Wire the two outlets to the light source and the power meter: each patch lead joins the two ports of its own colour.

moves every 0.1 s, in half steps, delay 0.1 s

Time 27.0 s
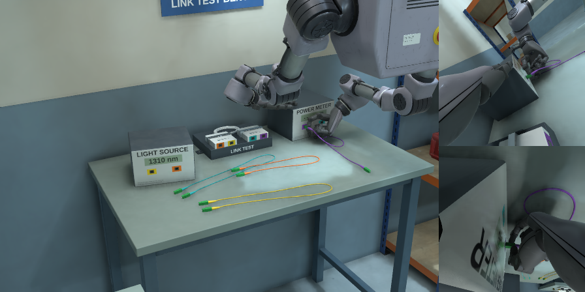C524 R574686709400508504506597476000t512540607i522557611m505546562r488543556l472540551e643635635 L545678709528594521421535449029t555396574i530357597m505347602r480356599l456378585e541618618

R491490509
R489488513 Lm500517516
R487488517
R485488519 Li499511511
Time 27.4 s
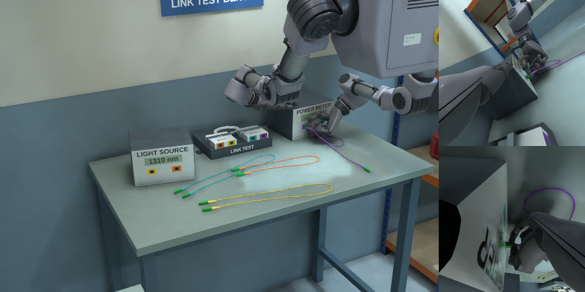C524 R574685710400508504507597475000t511541607i522558611m505546562r488543556l472540551e642635636 L545679708528594520422535448030t555396574i530357597m505346601r480355597l456378585e540617618

R485488519
hold
Lm500518516
hold
R487488515 Lm500519517
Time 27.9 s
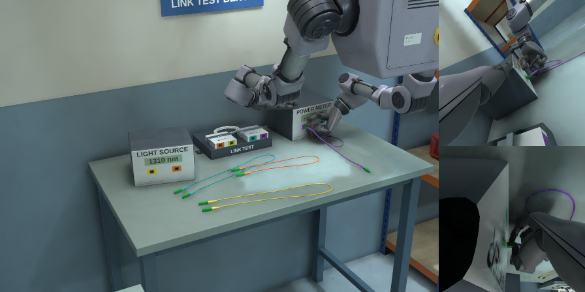C524 R574686710400508504507596474000t510542606i522559611m505546562r488543556l472540551e642634637 L545679708528594520422535448030t555396574i530356597m505346601r480355597l456378585e540617618

R494494506502500500500 Li499511510
R502500498500500500500
R504500494 Li499511511m500519517
R504500492500500500500 Lr501505505
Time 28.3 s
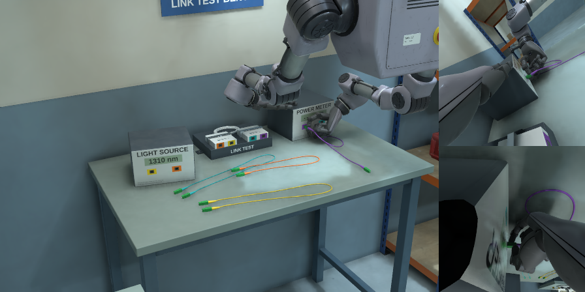C524 R574686710400508504507596474000t510542606i522559611m505546562r488543556l472540551e642635637 L545679708528594520422535449030t555396574i530357597m505346601r480355597l456378585e541617618

R504500492
hold
Lm500520517
hold
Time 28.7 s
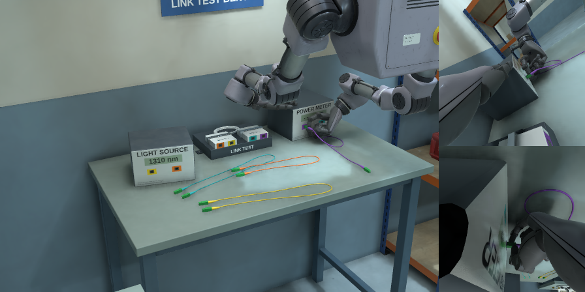C524 R574685710400508504507596474000t511542607i522559611m505546562r488543556l472540551e642635636 L545678709528594520421535449030t555396574i530357597m505346601r480356598l456378585e541617618

hold
Lr501505505
hold
Li499511510m500519517
Lr501505506
hold
Lr501505505
Lr501505505
Lm500520518
Lr501504505
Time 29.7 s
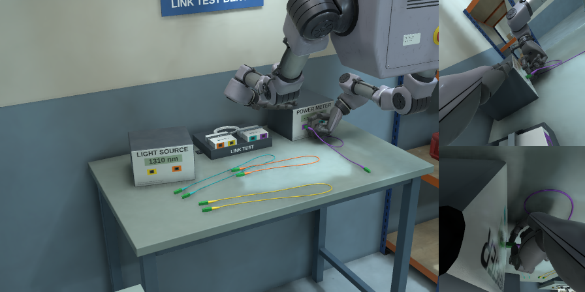C524 R574685710400508504507596474000t511542607i522559611m505546562r488543556l472540551e643635636 L545678709528594520421535449030t555396574i530357597m505346602r480356598l456378585e541617618

hold
hold
Lr501504504
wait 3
Rt509522484i498473478
R504500496498502500500t507515490i498479485m500499503r500499502l500499502 Li499510510
Rt505501498i499492494m500498507r500499505l500499504
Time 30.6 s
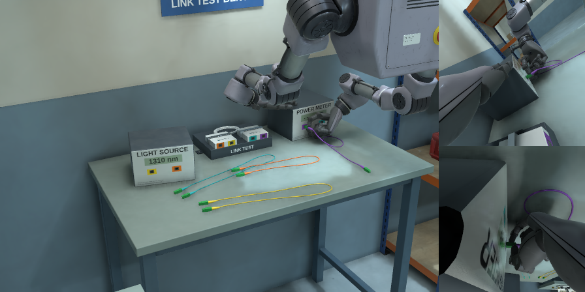C524 R574685710400508504507596474000t511542607i522558611m505546562r488543556l472540551e643635636 L545678709528594520421535449030t555396574i530357597m505346602r480356598l456378585e541618618

R502498496t503491501i500502498m500497509r500498509l501498508
R502496496t503489502i500504498m500499508r500498509
Rt503489502m500500505r500499505 Lm500521518r501503504
R502502494t501495501i500501499r500500503
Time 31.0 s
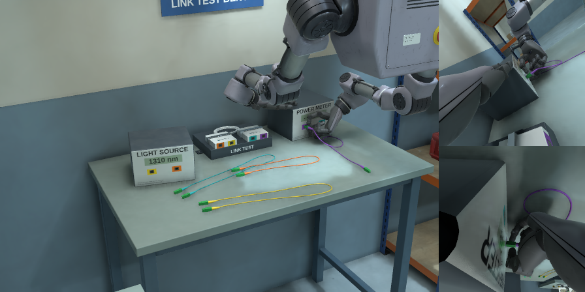C524 R574685710400508505507596474004t515533608i522563610m505543572r489540565l473538559e643635636 L545678709528594520421535449030t555396574i530357597m505346602r480356598l456378585e541617618

R499508490t500499500
R497512488t500501500 Lr500502503
R497508490r500500499
Rt500503500i500499501r500500499
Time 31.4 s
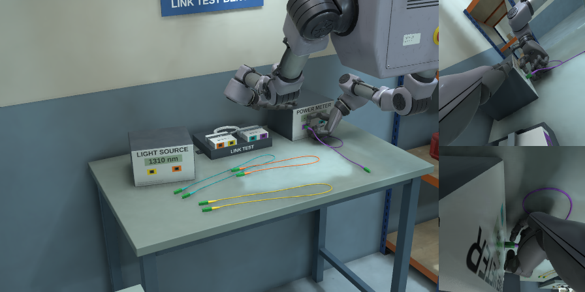C524 R574686709400508505507596474007t516530609i522562609m505543574r489540567l473538559e642635635 L545679709528594520421535449030t555396574i530357597m505346602r480355598l456378585e541618618

R500506494t500505500i500496501
Ri500495500 Lm500521518
R502504496t500503500i500495500
R502504496t500503500i500495500 Lr501503502
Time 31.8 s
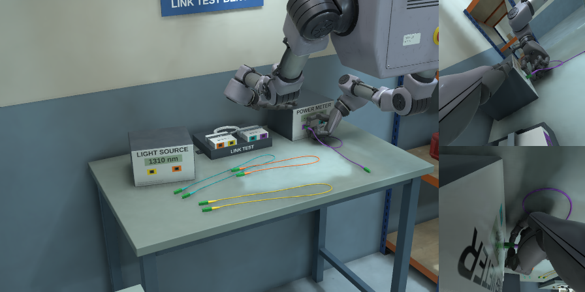C524 R574686708400509505507596473001t516535609i522558610m505543574r489540566l473538559e642635635 L545679709528594520421535449030t555396574i530357597m505346602r480355598l456378585e541618618

Ri500495500 Lm500522518
Rt501503497i500495497 Lr500502501
Rt502515491i499485490m500500498r500500498l500500498 Lr501504503
R500502496t504524484i498478482m500500497r500500497 Lr501505504
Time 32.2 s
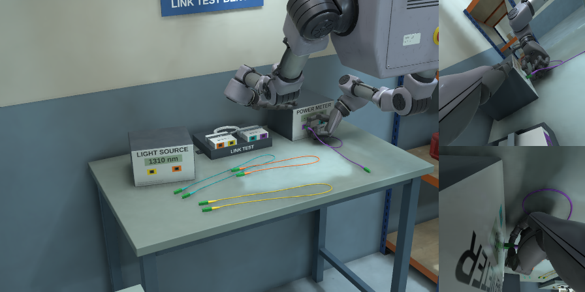C524 R574687708400509505507596473000t516536608i522555610m505543574r489540566l473538559e642635635 L545679709528594520421535449030t555396574i530357597m505346601r480356597l456378585e541617618

Rt505527483i498476480m500500497r500500497l500500497
Rm500500497r500500497
Rm500500497r500500497l500500498 Lr501503503
Rt505527482i498475479m500500497r500500497l500500498
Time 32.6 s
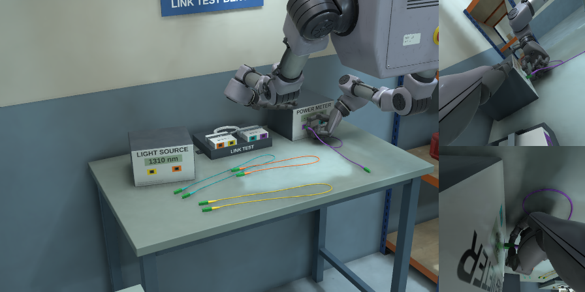C524 R574686709400508505507596474000t515536609i522555610m505543570r489540562l473538556e642635635 L545678709528594520421535449029t555396574i530357597m505347602r480357597l456378585e541617618

Rm500500497r500500497l500500498
R502502494 Lr501503504
R504502492m500500497r500501497l500501498
R505502490 Lm500522519
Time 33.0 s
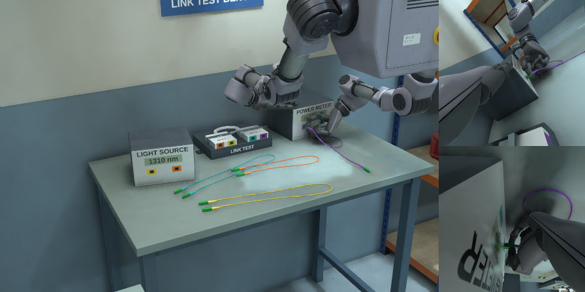C524 R574686709400508505507596474000t515537609i522555610m505543566r489540559l473538554e642635635 L545678709528594520421535449029t555396574i530357597m505347602r480356597l456378585e540617618

Li499509510
Ri498474478m500501498r500501499l500501499 Lr501503505
hold
Lm500522519r501503504
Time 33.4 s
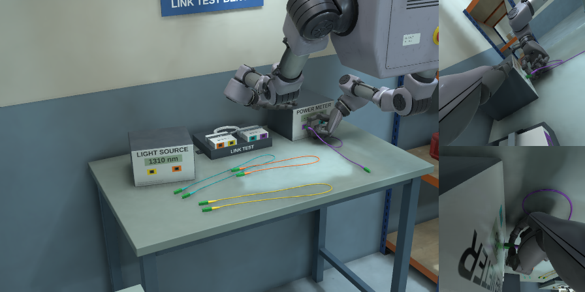C524 R574686708400508505507596474000t515537609i522555610m505544563r488542556l472539552e643636634 L545678709528594520421535449030t555396574i530356597m505346602r480355598l456378585e540617618

Li499509509r500502502
R505504490
R505504488 Li499508508
R507504486 Lr501503503
R507506486
R507506484 Li499509509
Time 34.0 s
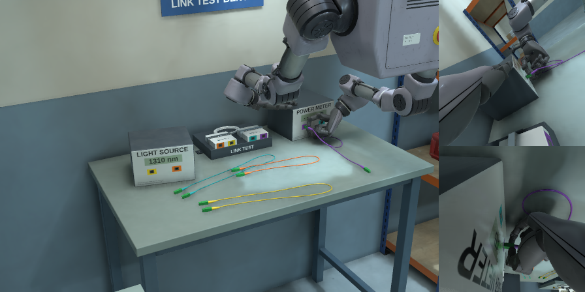C524 R574686708400508505507596474000t515537609i522555611m505544563r488542556l472539552e643636634 L545679709528594520421535449030t555396574i530356597m505346601r480355598l456378585e541618618

hold
Rt506527481m500501500r500501500l500501499
Li499510509m500523519
hold
R505506488
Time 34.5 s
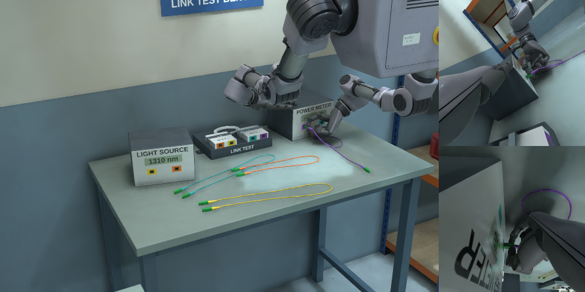C524 R574686708400508505507596474000t515537609i522555611m505545563r488543556l472540551e643636634 L545678709528594520421535449030t555396574i530357597m505346602r480356598l456378585e541618618

R502504492 Li499510510
R500504496 Lr500502503
R498502500
R498500504 Li499509509
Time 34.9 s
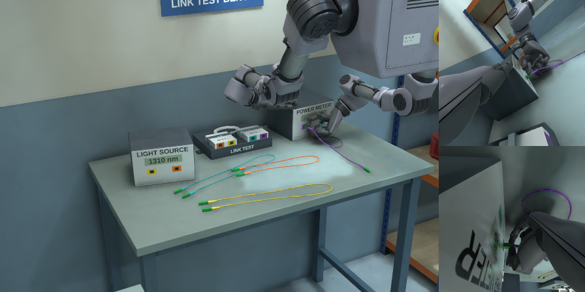C524 R574686708400508505507596474000t514537609i522555611m505545563r488543556l472540551e643635634 L545678709528594520421535449029t555396574i530357597m505347602r480356598l456378585e541617618

R496498506500502500500 Lr500501501
R496498506
hold
hold
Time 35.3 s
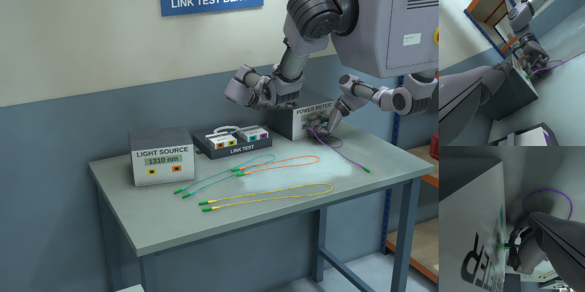C524 R574687709401509505507596473000t513538609i522555611m505545563r488543556l472540551e642635635 L545679708528594520422535449030t555396574i530357597m505346602r480355597l456378585e541618618

R500500498500500500500
R504502492
R507506488
R509508487498500500500
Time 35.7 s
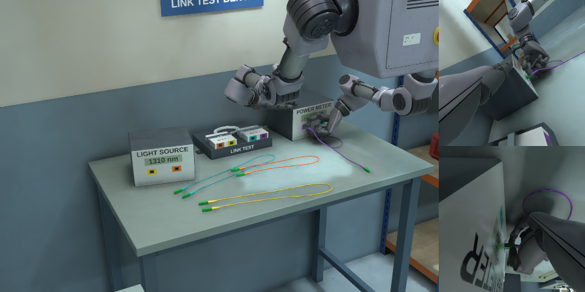C524 R574686709401509506507596473000t513538609i522555611m505545563r488543556l472540551e642635635 L545679709528594520421535449030t555396574i530357597m505346602r480355597l456378585e541618618

R509508483
R509508481
R509506481
R509502483
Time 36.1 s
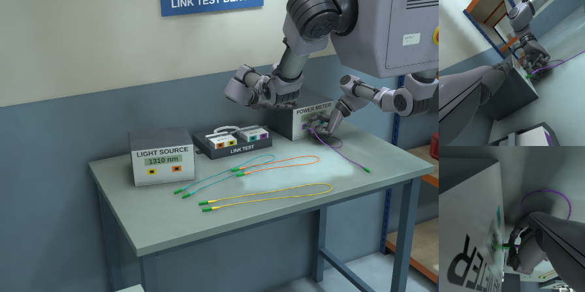C524 R575687708401509505507596473000t513537609i522555611m505545563r488543556l472540551e643636633 L545678709528594520421535449030t555396574i530357597m505346602r480355597l456378585e541617618

R507498486
R507498486 Lm500523520
R509500483 Li499509510
R509500483
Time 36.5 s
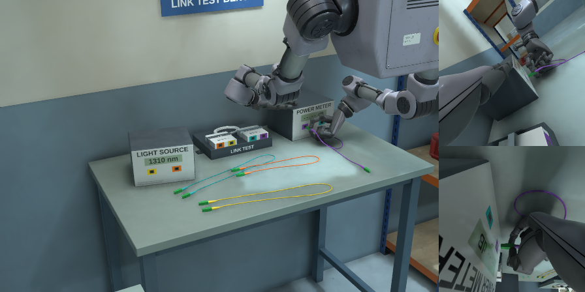C524 R576687705401509506507596473000t513538609i522555611m505545563r488543556l472540551e645637631 L545679709528594520421535449030t555396574i530357597m505346602r480355597l456378585e541617618

Lr500502501
R502502492 Li499508509m500523520
hold
Li499509510m500523519r501503503
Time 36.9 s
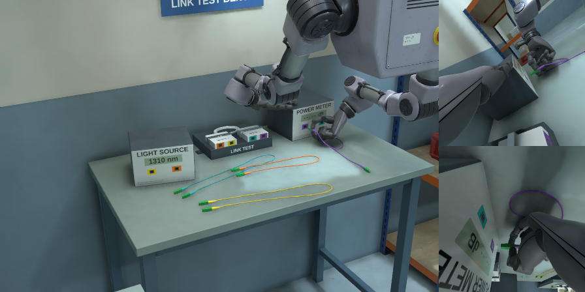C524 R577686703401509506507596473000t513538609i522555611m505545563r488543556l472540551e646638629 L545679708528594520421535449030t555396574i530356597m505346601r480355597l456378585e540617618

R500502498 Li499509509
R496504504498498500500 Li499510510
R491504509496496500500 Li499509509m500523519
R491502511496494500500 Li499508508
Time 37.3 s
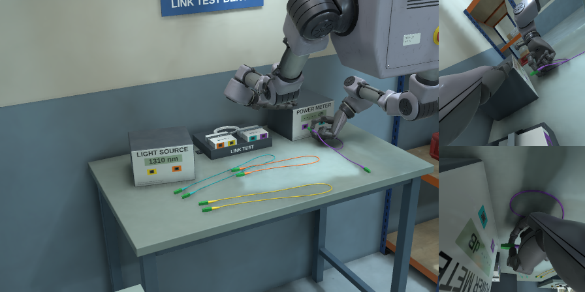C524 R577687704401509505507596472000t513538609i522555611m505545563r488543556l472540551e645637630 L545678709529594520421535449029t555396574i530357598m505347602r480356597l456378585e540617618

R493502510 Li499508507
R494502508 Li499508507r500502503
R496502506 Li499508507
R496502504500502500500 Li499507506
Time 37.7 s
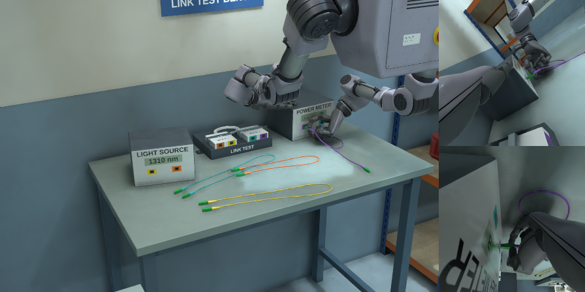C524 R575687707400509502508595471000t513538609i522555611m505545563r488543556l472540551e643635635 L545678709529594520421535449029t555396574i530358598m505347603r480356598l456378585e540617618

R496500506500504500500 Li499506505r500501502
Li499505504m500522518r500500501
Li499504503
Li499503502m500522518r501502502
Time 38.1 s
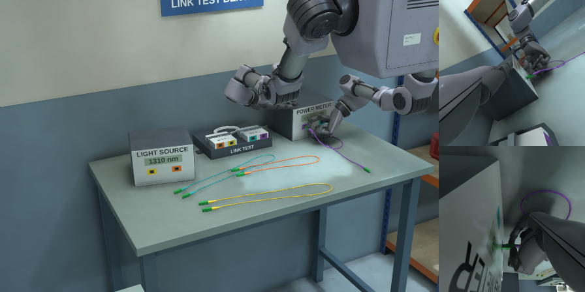C524 R574687708400509504507595470000t511538609i522555611m505545563r488543556l472540551e642635636 L545678708529594520422535449029t555396574i530357598m505347602r480355598l456378585e540617618

Li499503501r501504504
Li500502500m500522518r501503503
R498496502500502500500 Li500502500r500501501
R496492506 Li500502500m500523520
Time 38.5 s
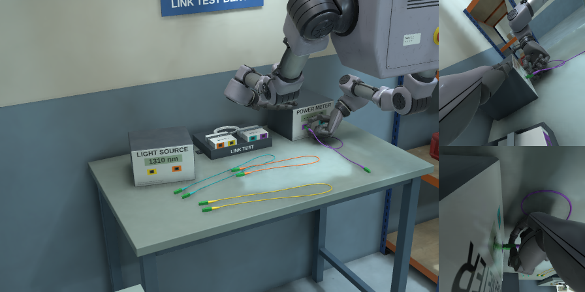C524 R574687708400509504507595470000t511538609i522555611m505545563r488543556l472540551e642635636 L545679708528594520421535449030t555396574i530356595m505346601r480355597l456378585e540617618

R493490512500504500500 Li499503503
R491488515500506500500 Li499504504m500525522
R491490517502508502500 Li499504505r501503504
R489490521502508502500 Li499504506m500526523r501504504
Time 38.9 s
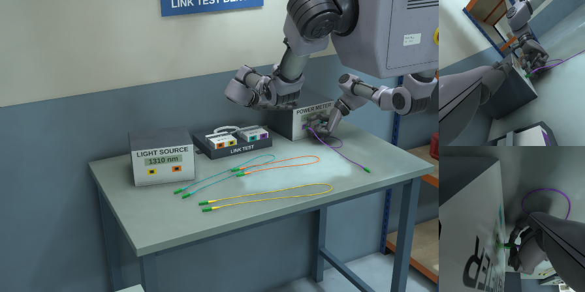C524 R574686709401510506507595469000t511539608i522555611m505545563r488543556l472540551e642635636 L545679708527594520422534448031t555396574i531355593m505344599r480353595l456378585e541618618

R486490525502508500500 Lm500527523
R486488525504506500500 Li499505506m500528523r501504505
R487488521504504502500 Li499505506m500528523r501504505
R487488521 Li499505507m500528523r501505506
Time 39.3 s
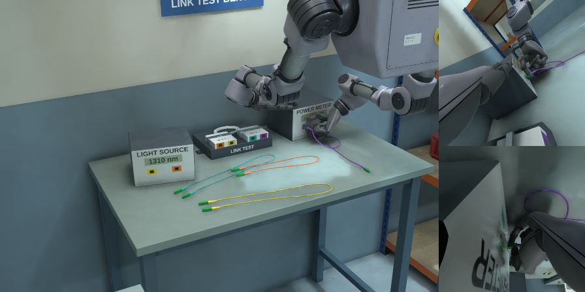C524 R573686710401510511506595469000t510540607i522556611m505545563r488543556l472540551e641635636 L545679708528594520422534448031t555396574i530356594m505345600r480354595l456378585e541617618

Lm500528523
Li499505506m500529523r501505505
R489490519 Li499506506r501505506
R494494508502500500500 Li499506506m500529523r501505506
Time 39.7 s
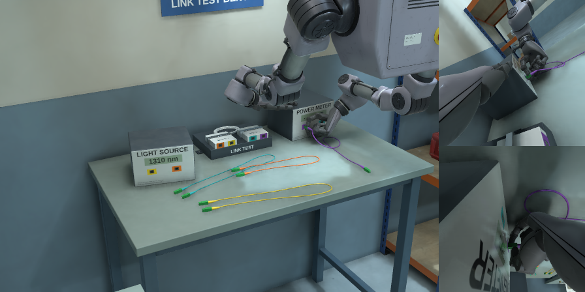C524 R573686711401509511505595468000t509540607i522556611m505545563r488543556l472540551e641635636 L545679708528594520422535448031t555396574i530356596m505345600r480354596l456378585e541617618

R500500498500500500500 Li499506506r501505506
R502502494 Li499506507r501505505
R502502492 Li499506507
R502502492t510525483i498472476
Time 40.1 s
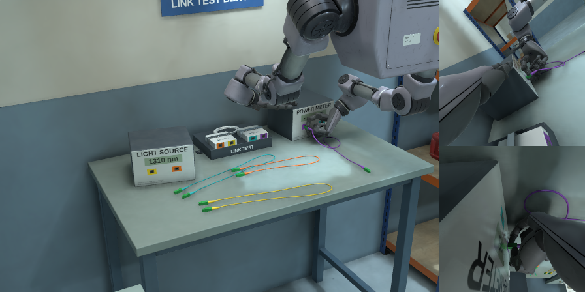C524 R573686710401509512505595468000t510540608i522556611m505545563r488543556l472540551e642635635 L545679709528594520421535449030t555396574i530357596m505346601r480355598l456378585e541618618

hold
hold
R500502496t509522485i498474479m500500501l500500501 L498494492494500508500
R500500498t507511493i499485489m500499505r500498504l500498504 L498462496498498502500
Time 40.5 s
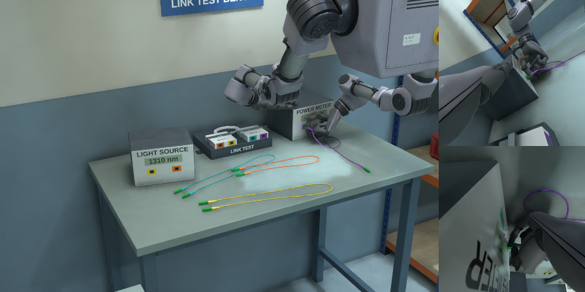C524 R573686710401509511505595469000t510540608i522556612m505545563r488543556l472540551e642635635 L545678709528594521421535449028t555396574i530358598m505348604r480357599l456378585e541618618

Rt505497499i500500496m500500507r500498507l500499505 L487452477498490500500i500501501m500524517r500499499
R500498500t504492501i501506498m500498508r500500507l501498507 L475452452498480500500i500496496m500516510r500497497
R508496502t505491501i501507498m500499507r500499507 L466458428500470500500i501495495m500494496r500496496
R520496503502500498500t503493501i501506499r500499506 L463462416502462496500m500479486
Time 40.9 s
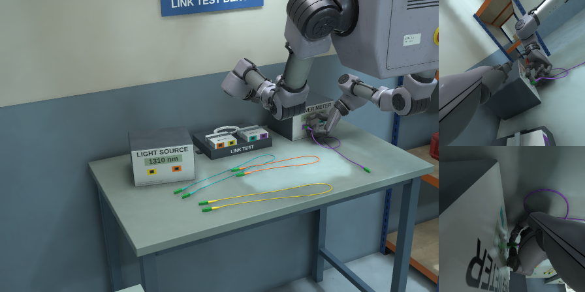C524 R573686710401509511505595468001t514535608i522560610m505543571r489541563l473538558e642635635 L542668702528593525428537442014t555396574i530359600m505375624r480357599l456378585e544625609

R536492500508496497500t501497500i500502500l500500501 L456464403504450494500m500478484
R550484497516488493500r500499500 L453460393506442492500m500486489
R553472487529478486500t499499500i500500501r500500499 L453460389507438490500i500500499m500492492
R543460479541470479500 L453460391507436488500m500495494
